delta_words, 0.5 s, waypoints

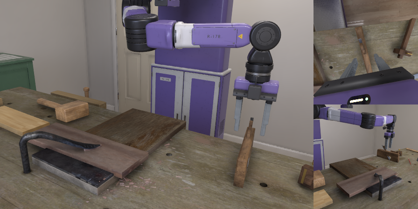R 275 316 706, 0 100 0, 91 0 -41, 60. Camera 436, 1 33 94, 100 -2 0

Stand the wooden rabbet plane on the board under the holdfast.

R left 1 down 69 tipaway 0
